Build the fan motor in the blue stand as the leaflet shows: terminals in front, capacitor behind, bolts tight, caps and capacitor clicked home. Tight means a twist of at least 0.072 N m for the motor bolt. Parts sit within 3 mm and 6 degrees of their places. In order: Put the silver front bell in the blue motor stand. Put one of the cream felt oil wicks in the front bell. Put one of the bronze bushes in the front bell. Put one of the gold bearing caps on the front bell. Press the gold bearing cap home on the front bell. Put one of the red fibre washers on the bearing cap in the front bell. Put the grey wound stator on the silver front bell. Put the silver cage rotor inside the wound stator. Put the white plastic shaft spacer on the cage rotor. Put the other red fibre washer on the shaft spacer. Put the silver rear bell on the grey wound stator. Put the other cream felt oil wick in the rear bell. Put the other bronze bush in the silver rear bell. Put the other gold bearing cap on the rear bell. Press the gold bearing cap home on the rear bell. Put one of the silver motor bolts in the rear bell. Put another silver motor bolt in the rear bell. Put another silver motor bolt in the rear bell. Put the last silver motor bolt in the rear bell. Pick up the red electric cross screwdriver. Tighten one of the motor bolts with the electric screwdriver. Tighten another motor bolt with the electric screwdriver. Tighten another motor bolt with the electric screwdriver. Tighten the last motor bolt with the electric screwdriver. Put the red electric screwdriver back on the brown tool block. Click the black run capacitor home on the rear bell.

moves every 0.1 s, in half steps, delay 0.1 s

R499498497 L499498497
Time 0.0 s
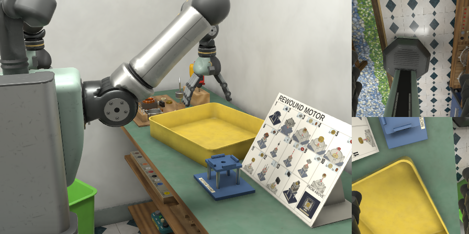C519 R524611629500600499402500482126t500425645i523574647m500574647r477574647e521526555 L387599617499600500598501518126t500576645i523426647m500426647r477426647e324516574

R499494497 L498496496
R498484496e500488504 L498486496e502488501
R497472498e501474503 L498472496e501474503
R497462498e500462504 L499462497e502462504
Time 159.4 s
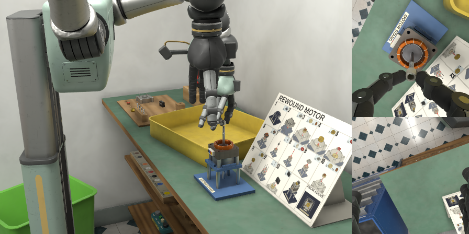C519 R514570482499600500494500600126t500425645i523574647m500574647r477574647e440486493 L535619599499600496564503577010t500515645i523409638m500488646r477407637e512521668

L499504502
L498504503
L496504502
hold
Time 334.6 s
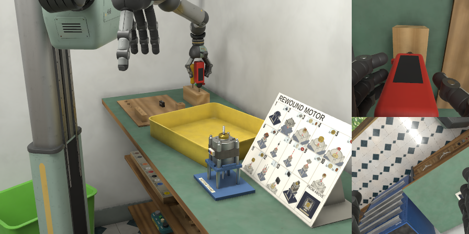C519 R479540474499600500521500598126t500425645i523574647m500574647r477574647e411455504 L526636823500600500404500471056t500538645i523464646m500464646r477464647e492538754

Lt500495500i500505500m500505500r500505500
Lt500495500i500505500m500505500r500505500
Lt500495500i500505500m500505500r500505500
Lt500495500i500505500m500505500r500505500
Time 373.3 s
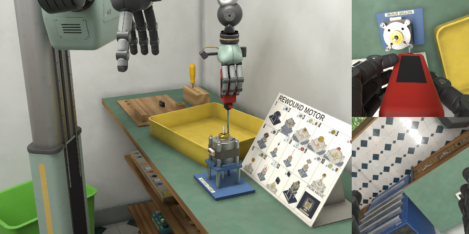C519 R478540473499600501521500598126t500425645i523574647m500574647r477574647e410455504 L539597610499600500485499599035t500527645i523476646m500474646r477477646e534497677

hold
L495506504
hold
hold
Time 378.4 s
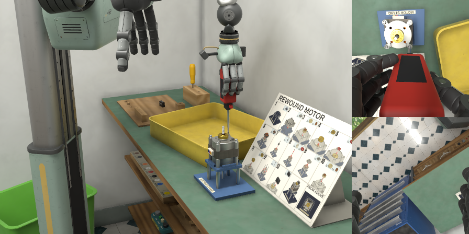C519 R479540473499600501521500598126t500425645i523574647m500574647r477574647e410455504 L539596610499600500478499598035t500527645i523476646m500474646r477477646e534495678

L503456488502496501500e491466481
L506472474500492500500e487466462
L515494455500488500500e491488448
L518514446500486500500e495512437
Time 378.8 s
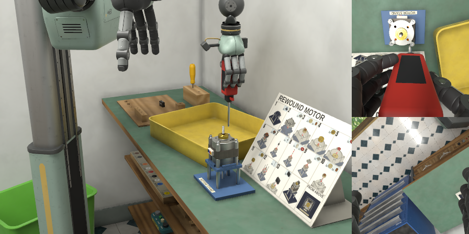C519 R478540473499600501521500598126t500425645i523574647m500574647r477574647e410455504 L541589605499600501474499596035t500527645i523476646m500474646r477477646e531489671

L517522455500488500500
L512516468498492499500
L504508486
hold
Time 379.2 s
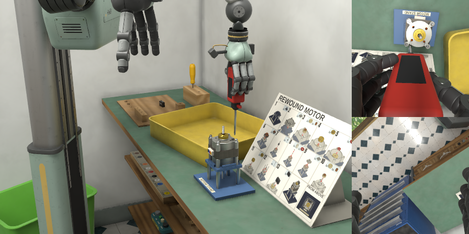C519 R479541473499600501521500598126t500425645i523574647m500574647r477574647e410455504 L544593596499600501466499594035t500527645i523476646m500474646r477477646e531493663

hold
hold
L498498499
L500502496
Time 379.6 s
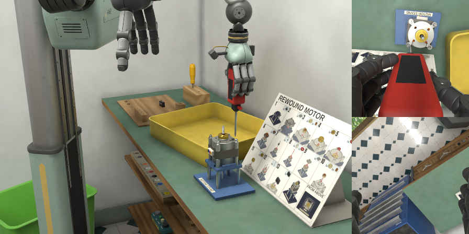C519 R478540473499600500521500598126t500425645i523574647m500574647r477574647e410455504 L544593596499600501466499594035t500527645i523476646m500474646r477477646e531493663

L499502497
hold
hold
hold
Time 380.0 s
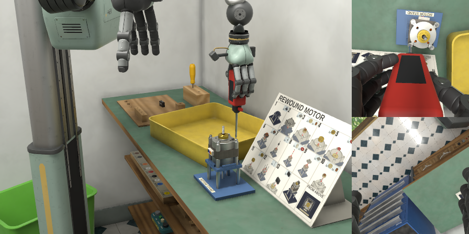C519 R479540473499600501521500598126t500425645i523574647m500574647r477574647e410455504 L544594595499600501466499594035t500527645i523476646m500474646r477477646e531493662

hold
hold
L499500502
L499506502
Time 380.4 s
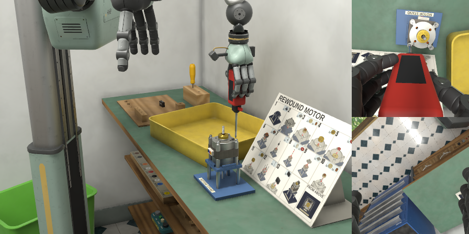C519 R478540473499600501521500598126t500425645i523574647m500574647r477574647e410455504 L544594595499600500466499594035t500527645i523476646m500474646r477477646e531494662

L496508502
L495506504
L497506505
L497508505
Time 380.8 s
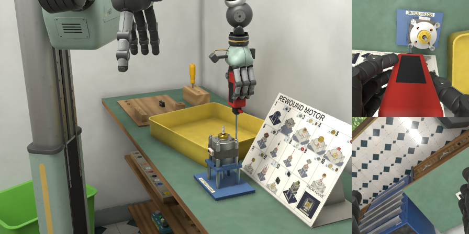C519 R478540473499600501521500598126t500425645i523574647m500574647r477574647e410455504 L544596595499600500466499594035t500527645i523476646m500474646r477477646e531495662

hold
L498508503
hold
hold
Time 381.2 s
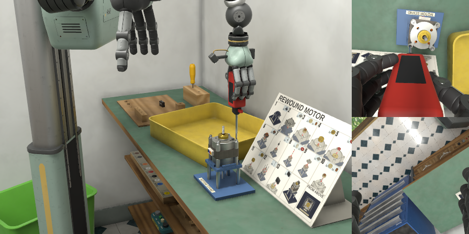C519 R478540473499600501521500598126t500425645i523574647m500574647r477574647e410455504 L544596595500600500466500594035t500526644i523476646m500473646r477477646e531495662

hold
L497506505
hold
hold
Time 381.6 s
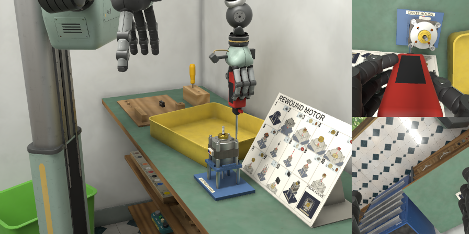C519 R478540473499600501521500598126t500425645i523574647m500574647r477574647e410455504 L545596595500600500466500594035t500526644i523476646m500473646r477477646e531495662

L497506505
hold
hold
hold
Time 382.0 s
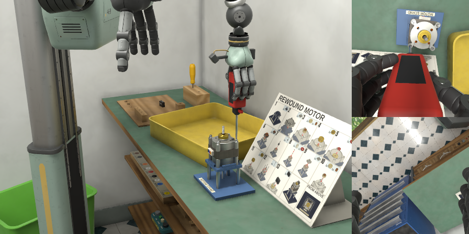C519 R478540473499600501521500598126t500425645i523574647m500574647r477574647e410455504 L545596595500600500466500594035t500526644i523476646m500473646r477477646e531495662

L497508505
hold
L497506505
hold
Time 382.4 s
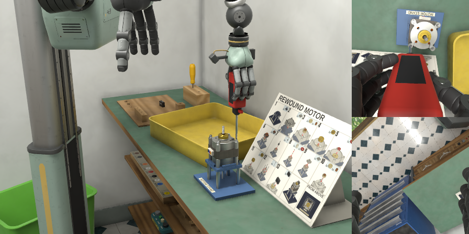C519 R478540473499600501521500598126t500425645i523574647m500574647r477574647e410455504 L544596595500600500466500594035t500526644i523476646m500473646r477477646e531495662

hold
hold
hold
L497508505
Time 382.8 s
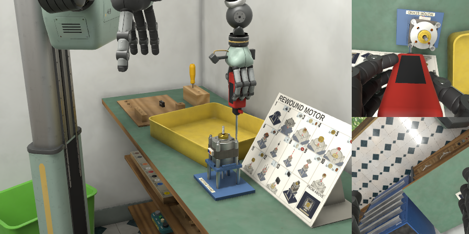C519 R478540473499600501521500598126t500425645i523574647m500574647r477574647e410455504 L545596595499600500466500594035t500526644i523476646m500473646r477477646e531495662

hold
L497506505
hold
hold
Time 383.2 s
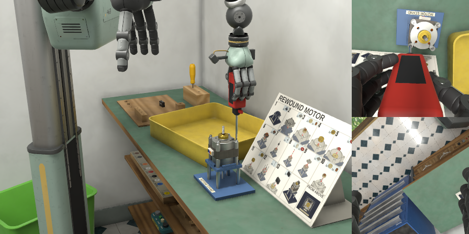C519 R478540473499600501521500598126t500425645i523574647m500574647r477574647e410455504 L544596595500600500466500594035t500526644i523476646m500473646r477477646e531495662

hold
L497508505
hold
L497506505
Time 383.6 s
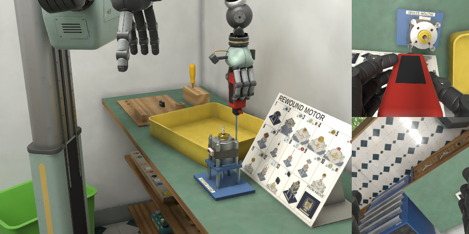C519 R478540473499600501521500598126t500425645i523574647m500574647r477574647e410455504 L545596595499600500466500594035t500526644i523476646m500473646r477477646e531495662

hold
hold
hold
L497506505
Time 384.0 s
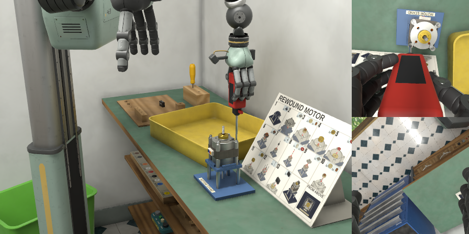C519 R478540473499600501521500598126t500425645i523574647m500574647r477574647e410455504 L545596595499600500466500594035t500526644i523476646m500473646r477477646e531495662

hold
hold
L497508505
hold
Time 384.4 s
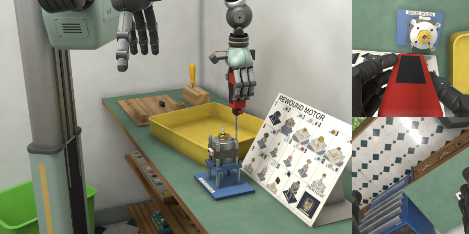C519 R478540473499600501521500598126t500425645i523574647m500574647r477574647e410455504 L545596595499600500466500594035t500526644i523476646m500473646r477477646e531495662

L497506505
hold
hold
hold
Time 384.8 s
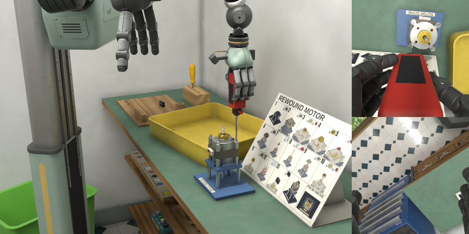C519 R478540473499600501521500598126t500425645i523574647m500574647r477574647e410455504 L544597595499600500466500594035t500526644i523476646m500473646r477477646e531495662

L497506505
hold
hold
hold
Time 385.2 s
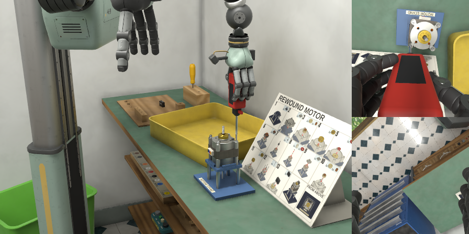C519 R478540473499600501521500598126t500425645i523574647m500574647r477574647e410455504 L544597595499600500466500594035t500526644i523476646m500473646r477477646e531495662

hold
L497508505
L498496503500500500500
hold
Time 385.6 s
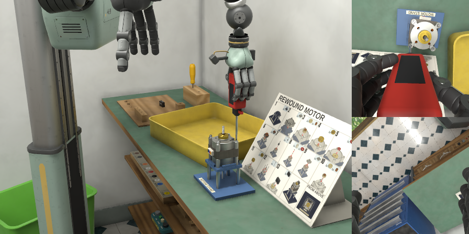C519 R478540473499600501521500598126t500425645i523574647m500574647r477574647e410455504 L545597595500600500465500594035t500526644i523476646m500473646r477477646e531495662

hold
hold
hold
L498498503500494500500r500521493
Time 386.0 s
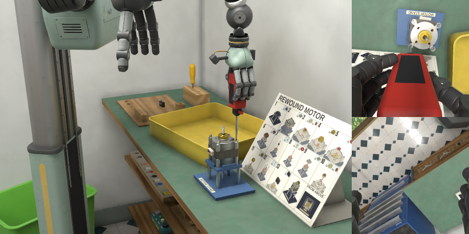C519 R479540473499600501521500598126t500425645i523574647m500574647r477574647e410455504 L545597595499600500465500594035t500526644i523476646m500473646r477477646e531495662

L498496503500488500500
L498496503500490500500
hold
hold
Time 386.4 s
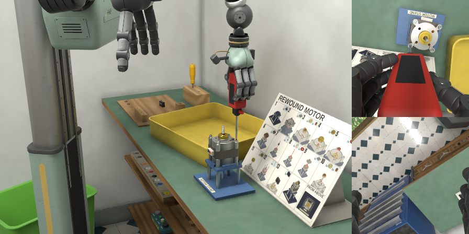C519 R479540473499600501521500598126t500425645i523574647m500574647r477574647e410455504 L545597595499600500459500591035t500526644i523476646m500473646r477477646e532496662

L496476502
L493456500500502500500
L480454498500504500500
L464468495500504500500
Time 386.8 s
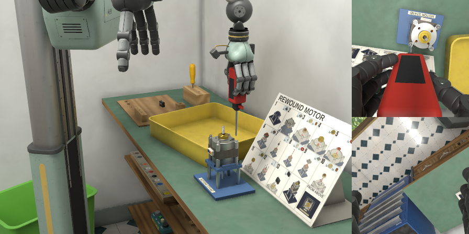C519 R479540473499600501521500598126t500425645i523574647m500574647r477574647e410455504 L543590594499600500461500592035t500526644i523476646m500473646r477476646e531492663

L448488490500506500500
L440506488500508500500e495500481
L446514489500508500500
L462512494
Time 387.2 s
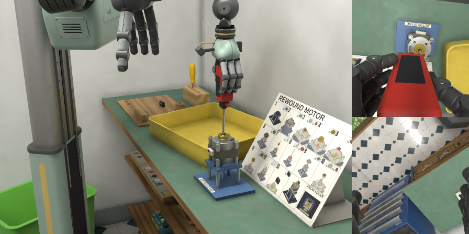C519 R478540473499600501521500598126t500425645i523574647m500574647r477574647e410455504 L532591592500600500465500594035t500526644i523476646m500473646r477476646e530492661

L479506497
hold
hold
hold
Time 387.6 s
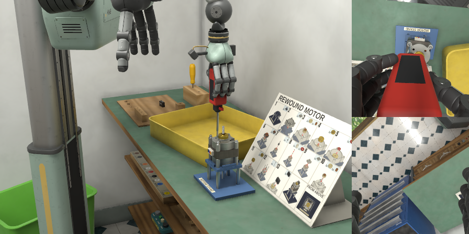C519 R479540473499600501521500598126t500425645i523574647m500574647r477574647e410455504 L529592591500600500466500594035t500526644i523476646m500473646r477476646e530493660

L499502502
L498508499
L498508499
L500504500
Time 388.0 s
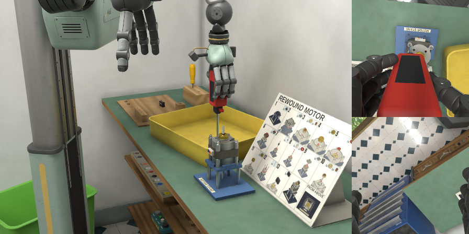C519 R478540473499600501521500598126t500425645i523574647m500574647r477574647e410455504 L530594590499600500466500594035t500526644i523476646m500473646r477476646e530494659

L499500502
hold
hold
L498500503
L498504503
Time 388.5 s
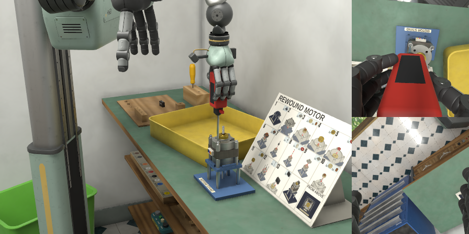C519 R479540473499600501521500598126t500425645i523574647m500574647r477574647e410455504 L530594590499600500466500594035t500526644i523476646m500473646r477476646e530494659

L498506503
L498506503
L498506503
L498508503
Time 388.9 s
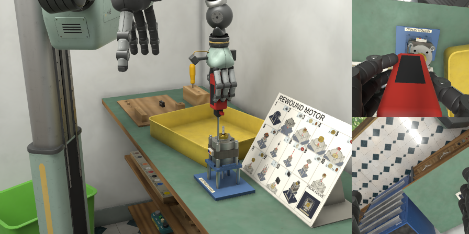C519 R478540473499600501521500598126t500425645i523574647m500574647r477574647e410455504 L530595590500600500466500594035t500526644i523476646m500473646r477476646e530495659

hold
hold
L497506505
hold
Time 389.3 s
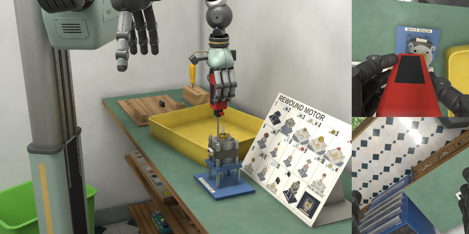C519 R478540473499600501521500598126t500425645i523574647m500574647r477574647e410455504 L530596590500600500466500594035t500526644i523476646m500473646r477476646e530495658

hold
hold
hold
hold
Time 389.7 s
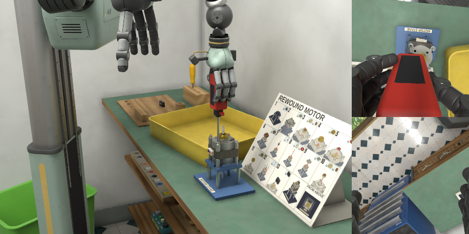C519 R478540473499600501521500598126t500425645i523574647m500574647r477574647e410455504 L530596590500600500466500594035t500526644i523476646m500473646r477476646e530495659

L498506503
hold
L497506505
hold
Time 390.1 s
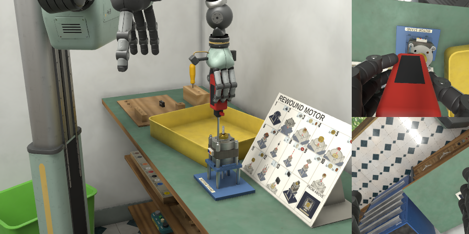C519 R478540473499600501521500598126t500425645i523574647m500574647r477574647e410455504 L530596590500600500466500594035t500526644i523476646m500473646r477476646e530495658

hold
hold
L497506505
hold
